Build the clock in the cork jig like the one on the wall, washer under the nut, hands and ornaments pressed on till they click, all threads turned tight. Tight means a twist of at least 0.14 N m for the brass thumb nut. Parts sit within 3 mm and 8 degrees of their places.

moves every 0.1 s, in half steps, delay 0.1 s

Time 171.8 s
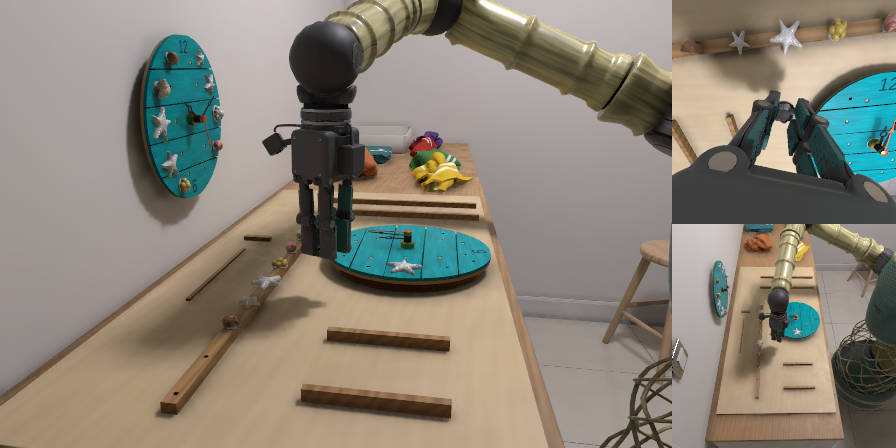C516 R494556422499600499557501582022e543472527

R569500591501518498500e545486593
R568500593501518498500e549488594
R568500593501516498500e552490593
R569502591502516499500e554494591
R569502591502514499500e559500590
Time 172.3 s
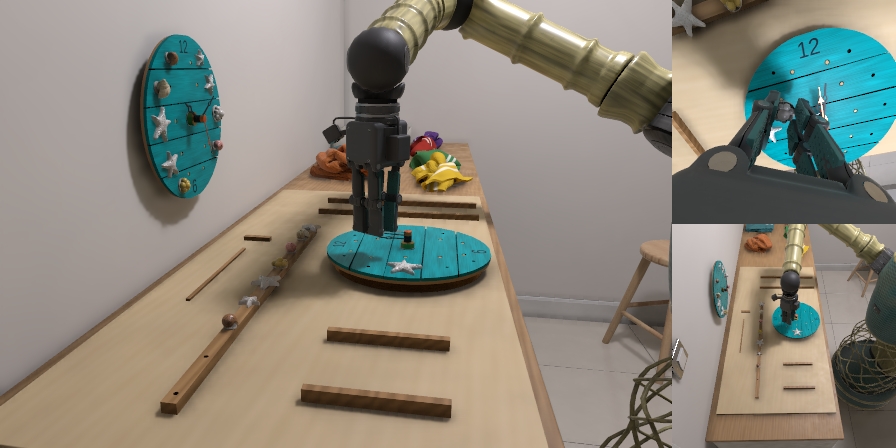C516 R512556447499600499569501572022e556468553

R569500591501514498500e564504592
R568500593501512496500e568510593
R567504589501510498500e568516587
R555514573501508498500e557520571
R540520552502506499500e537520547
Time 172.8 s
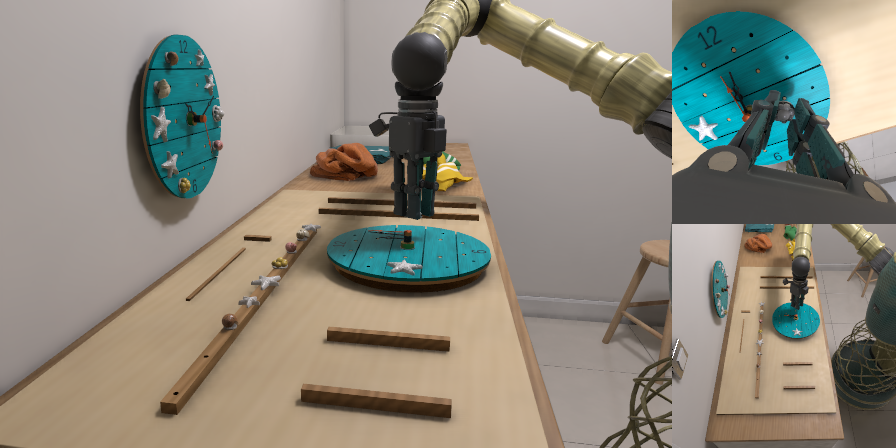C516 R529556471499600499577501564022e573470577

R521520529e517514523
R508516508
hold
hold
R500500500
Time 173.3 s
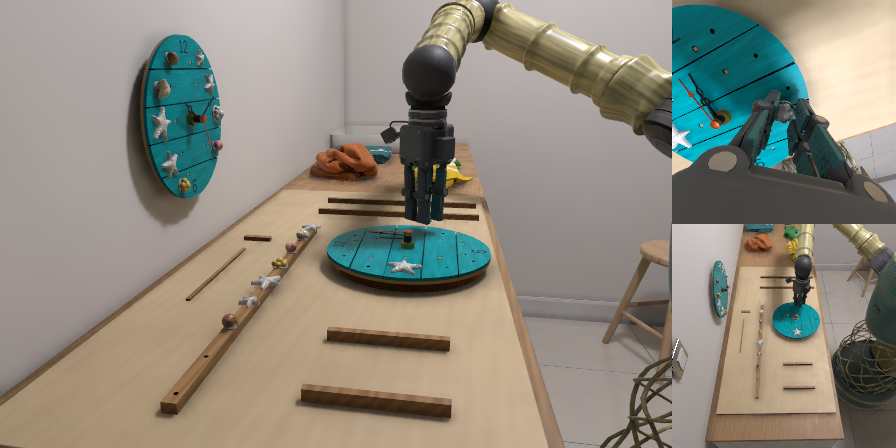C516 R533560476500600501578500563022e578473584

hold
hold
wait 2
R489500511
R479502523
R479502525498500499500
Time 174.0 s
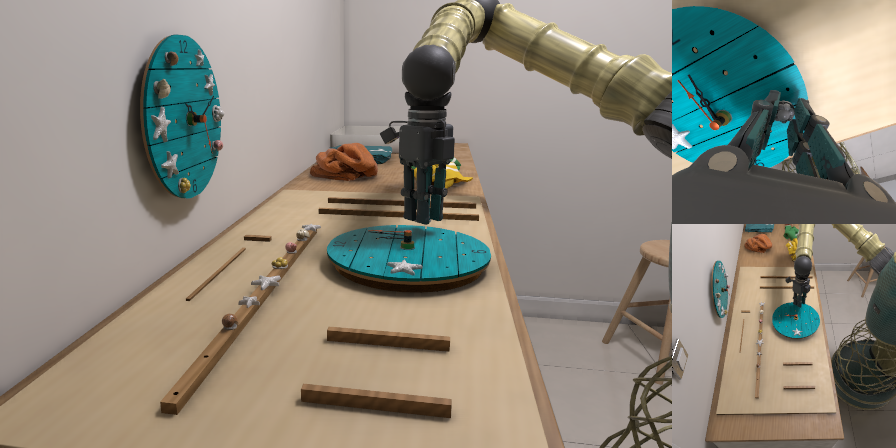C516 R532560477500600501578500563022e578473584

R485502519
R492508508
R498514501
R500516500
R501514498
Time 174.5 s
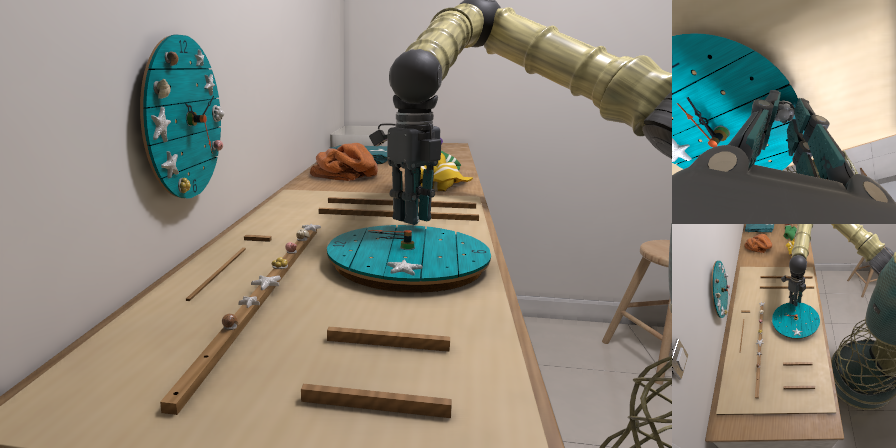C516 R529562481500600500578500563022e580475587

R501510498
R501506498
hold
R502502501
hold
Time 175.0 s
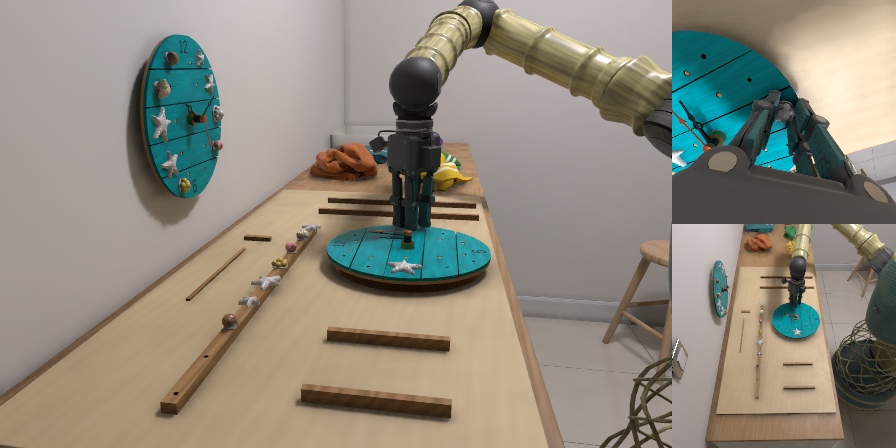C516 R529565481500600500578500563022e579476586

R500500500
hold
R500502500
R500506500
R500508500
R500510500
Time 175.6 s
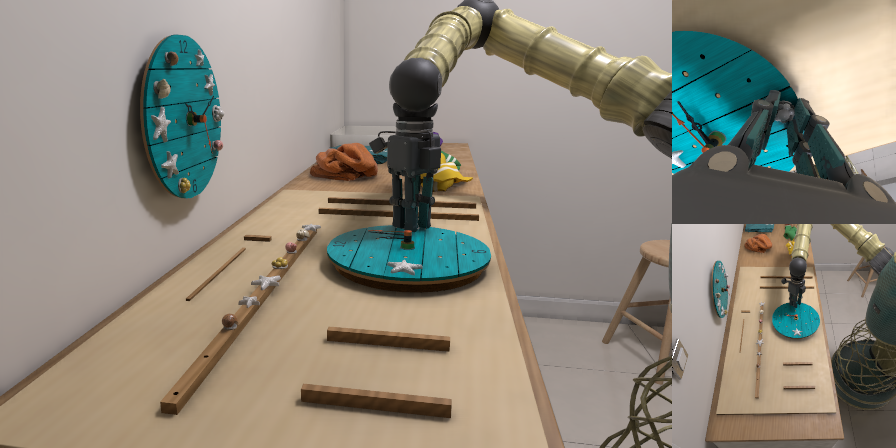C516 R529565481500600500578501563022e579476587

R500514500
R500516500
R502520501501500498500e494512500
R502522501e492514500
hold
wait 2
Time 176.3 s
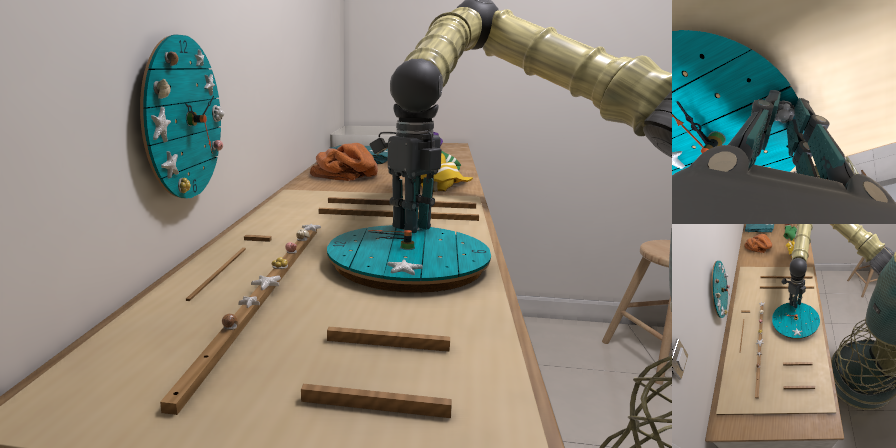C516 R529566481499600500578501563022e579477587

R500510500
R500502500501500498520
R502500501
hold
hold
R499496498
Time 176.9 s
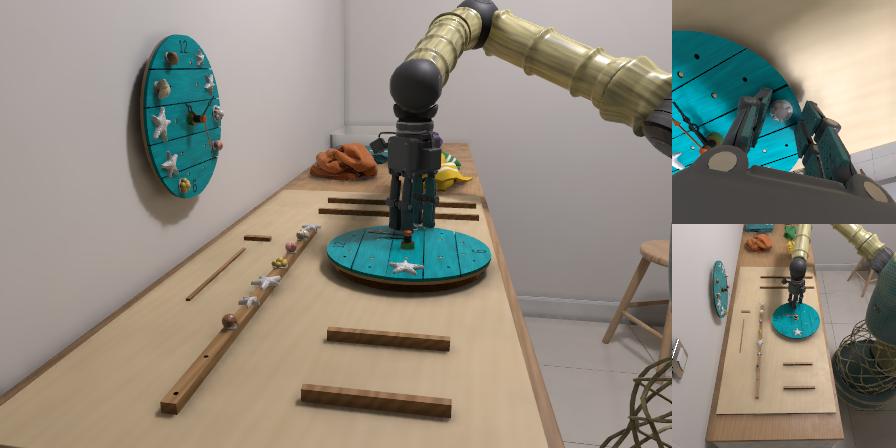C516 R529566481500600500578500563042e579476586

R499480498
R501464498
R497460495
R490466485500502500500e495490488
R470476459500504500500
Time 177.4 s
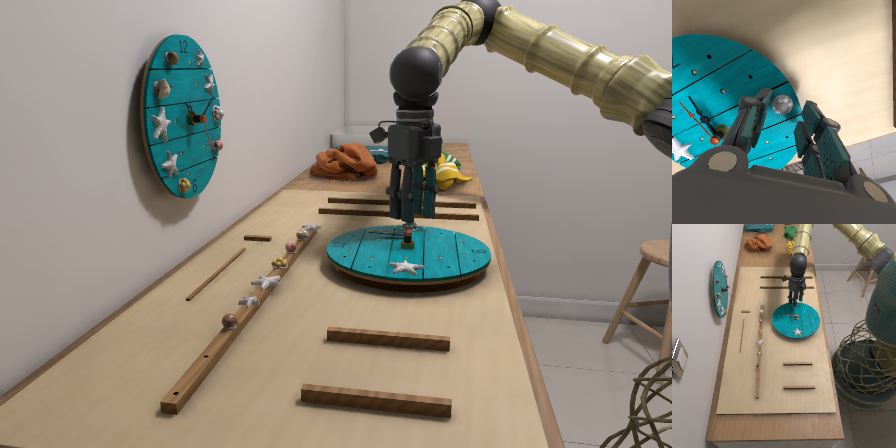C516 R529560481500600500578500563042e580474586

R452486433500508500497
R440492414500510500497
R438498409500512500500e431480409
R437500411500514500500e434488408
R435502410499516502500e438492407
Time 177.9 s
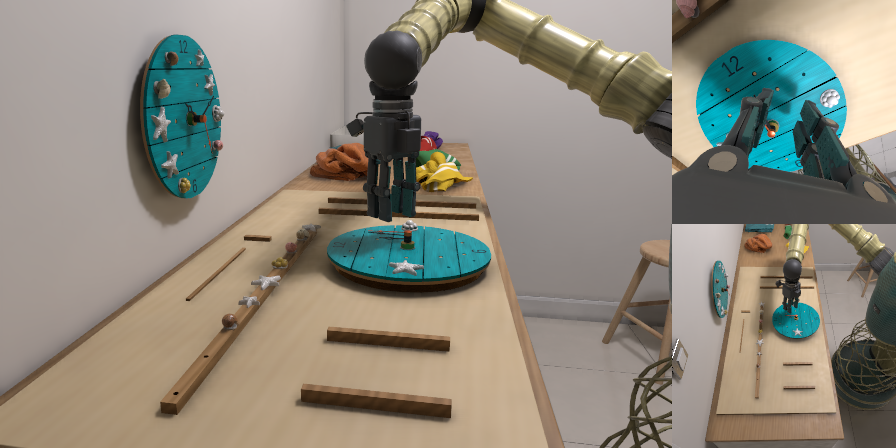C516 R516556463501600500582499557039e567468568

R438502409499518502500e444494406
R438500409499518502500e449496405
R435500410499518502497e451500404
R435500410499518502500e455502405
R435502410499518502500e459506404
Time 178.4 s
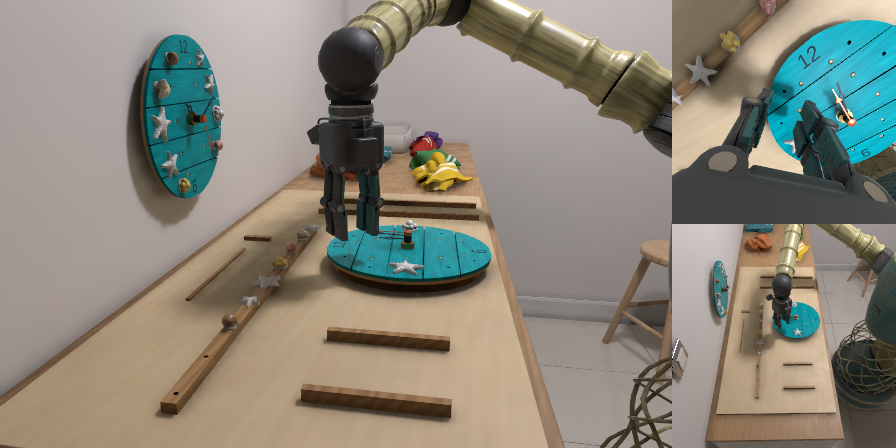C516 R499556439501600500590499543038e552466543

R437502411499518502500e464510403
R437502411499518502500e466514402
R435500410499518502500e469518400
R435500410499516502500e471522399
R435502410499516502500e474526396
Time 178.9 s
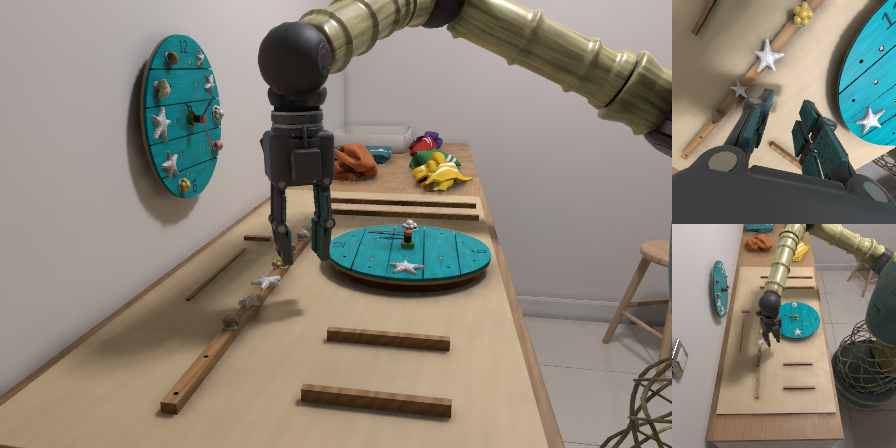C516 R482556415501600500596499527036e541470516

R435504410499514502500e479532395
R438510415499512504500e482536396
R453524436499508504500e486536422
R471534461499504502500e489532449
R486528484499502502500e493522480
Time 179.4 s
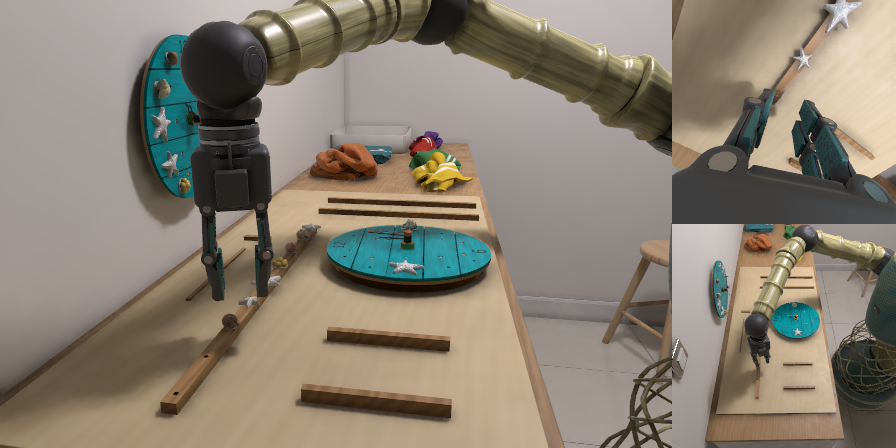C516 R467559392501600500599499516036e536478489

R495518495
hold
R499502502
hold
hold
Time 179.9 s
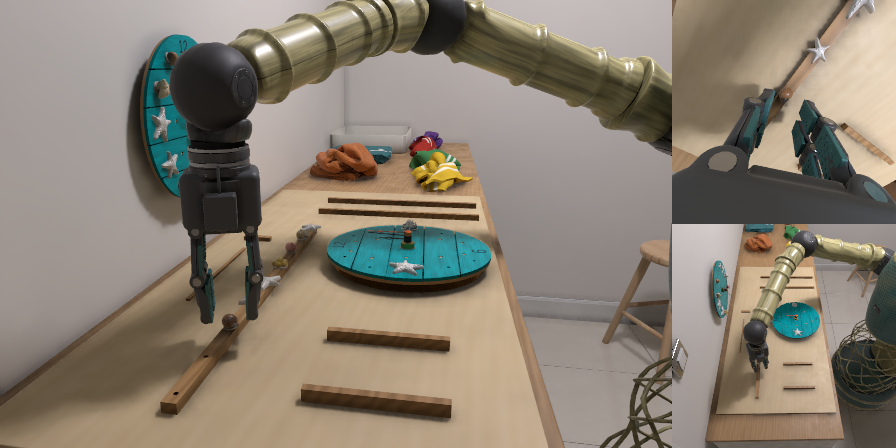C516 R465563390500600500599500515036e535482486

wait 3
R497506510
R497514518
R496524522
R497528518
R497522512
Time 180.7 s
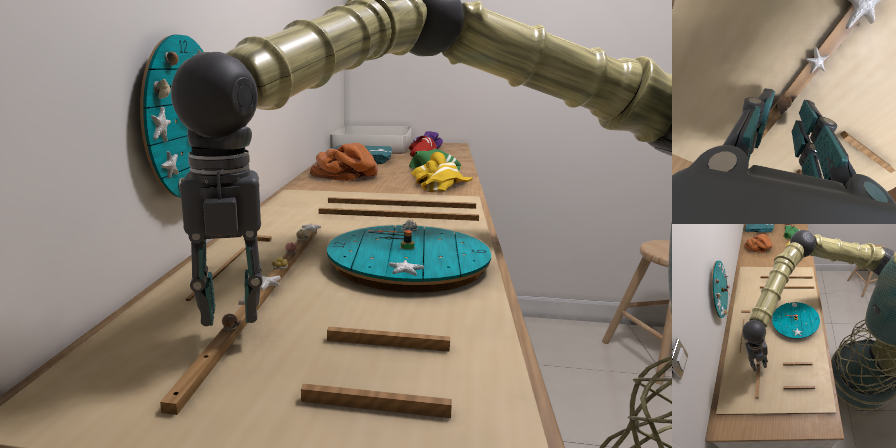C516 R464566393500600500599500515036e534482488

R499512504500502500500
R500504500
hold
R500500500500500500473
hold
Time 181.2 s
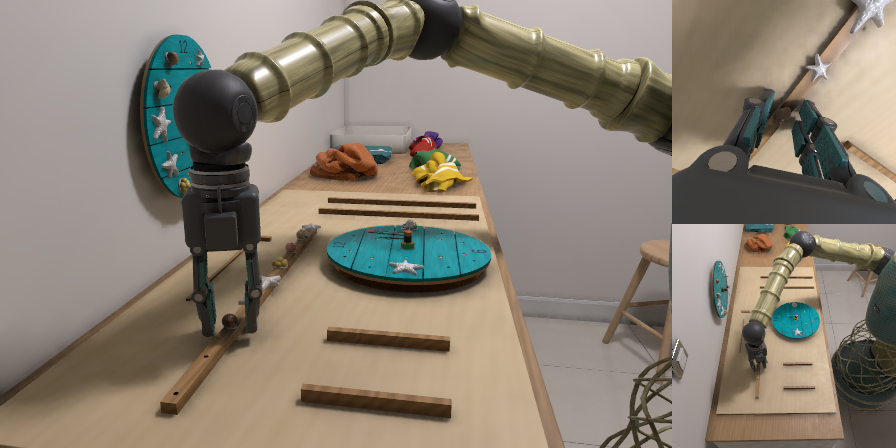C516 R464569394500600500599500515036e534484489

hold
hold
hold
hold
R500484500
R501468502500498500500
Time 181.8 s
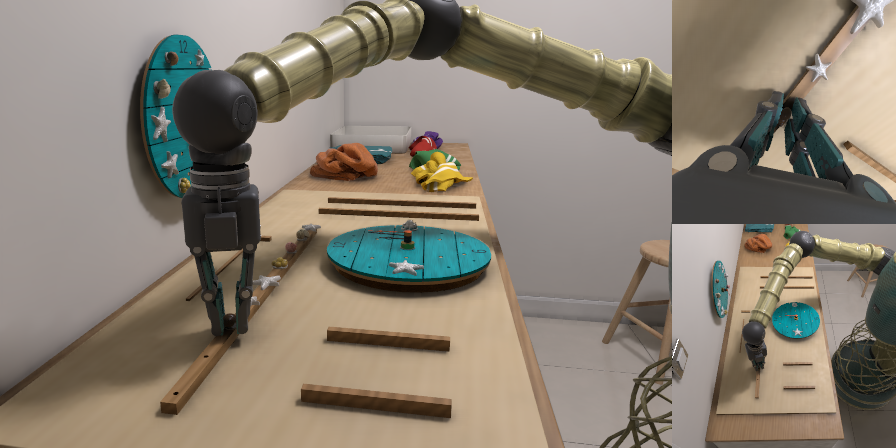C516 R464570395500600500599500515015e534484489

R511444513500494500500e509472521
R523434529500490500500e514462541
R540450550500482500500e517460569
R555474566501474498500e518466588
R562490577501468498500e517476598
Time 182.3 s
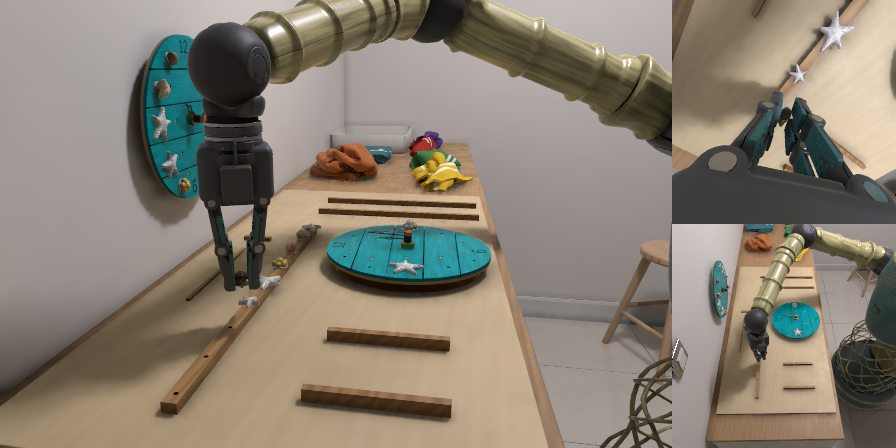C516 R469557401499600500597501522015e537476498

R562498579501464498500e519484598
R562502577501462498500e522488595
R562502577501462498500e523492593
R562502577501462498500e525496592
R562500577501464498500e530496589
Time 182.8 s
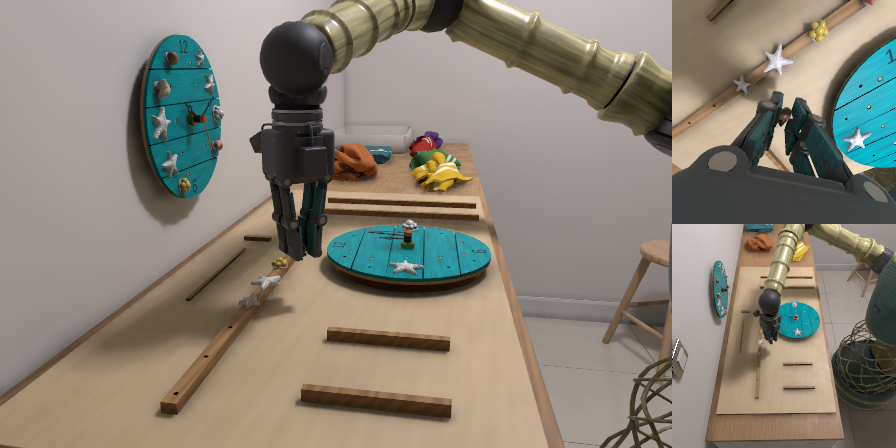C516 R485556421499600500585501553015e543470524

R562502577501468498500e532502587
R559506574501472498500e531506583
R546516558501480498500e523508562
R531524539501488498500e512510539
R516522519e504510518
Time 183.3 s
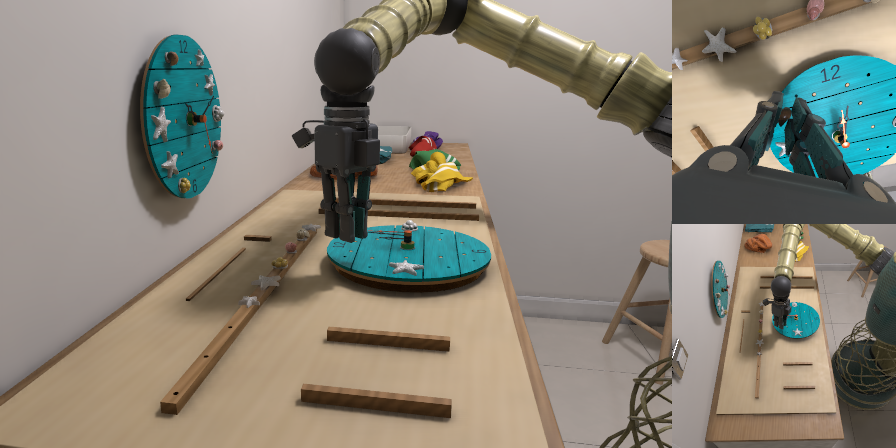C516 R500557440499600499568501573015e551471547

R505514505
R502506501
hold
hold
hold
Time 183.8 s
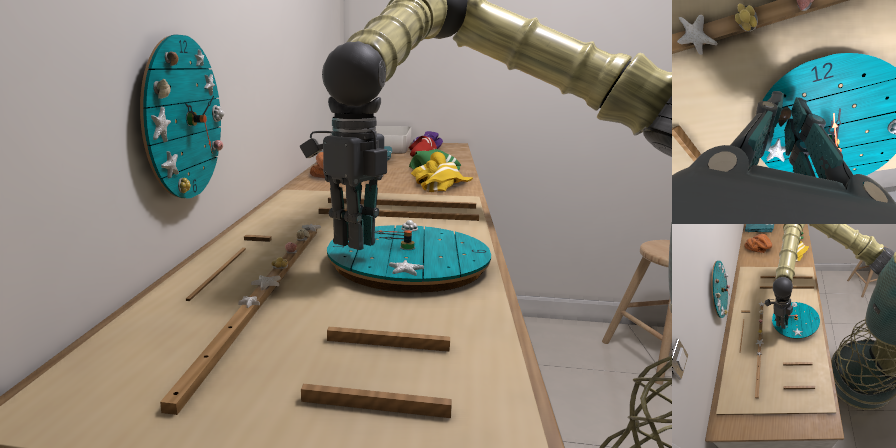C516 R502560443500600500566500575015e551472549

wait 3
R490500506
R482502512
R482502512
R485502508
R493508502502500501500
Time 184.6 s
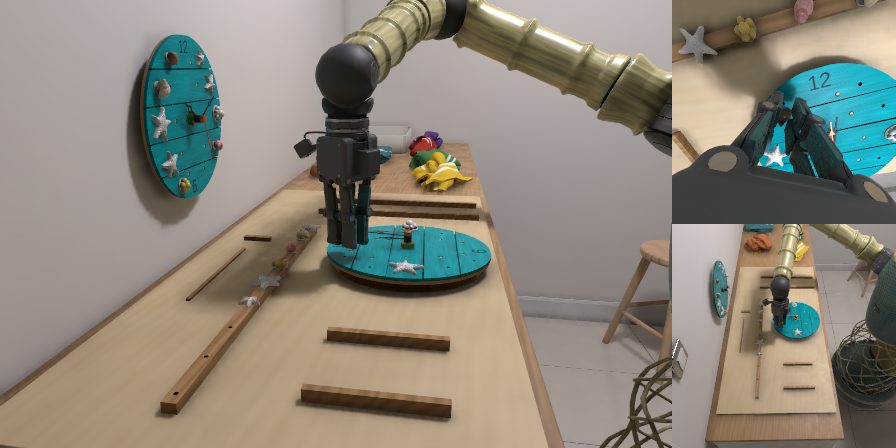C516 R499561445500600499566500575015e551473550

R498516499
R501518498
R500514500
R502510501
R502508501
